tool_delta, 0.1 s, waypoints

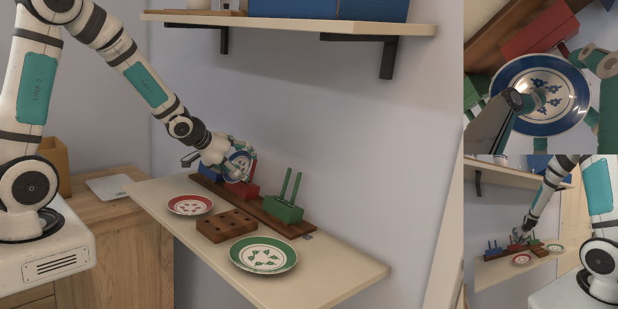R 32 409 1123, 63 62 46, 50 -78 36, 62, tips 0 -4 144, 56 -19 147, 34 46 147, -34 46 147, -56 -19 147. Base. Camera 534, 1 32 95, 100 -4 0

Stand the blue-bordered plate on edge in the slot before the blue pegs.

R582509498477503501486t500497502i494502499m497496499r504496500l505503499 B500500500
